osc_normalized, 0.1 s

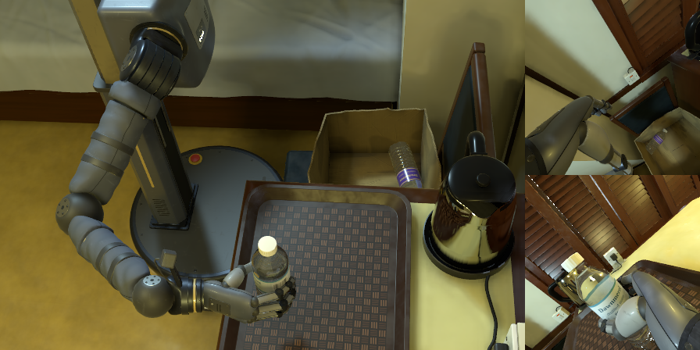R 383 -637 1063, 66 72 -22, 74 -67 5, 46, tips 17 16 124, 20 77 125, 4 78 125, -13 79 121, -28 87 110. L 546 -28 1197, 0 0 -100, -100 0 0, 96, tips 15 12 123, 21 -106 124, 4 -106 125, -13 -107 122, -28 -104 102. Camera 560 -1222 2189, -17 57 -81, 98 13 -11

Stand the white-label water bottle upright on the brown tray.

[0.001, 0.000, 0.006, 0.000, 0.000, 0.000, 0.30, 0.001, -0.088, 0.019, 0.000, 0.050, 0.009, 0.000, 0.031, 0.006, 0.000, 0.015, 0.000, 0.001, 0.007, 0.000, 0.000, 0.000, 0.000, 0.000, 0.000, 0.000, -1.00, 0.000, 0.000, 0.000, 0.000, 0.000, 0.000, 0.000, 0.000, 0.000, 0.000, 0.000, 0.000, 0.000, 0.000, 0.000]
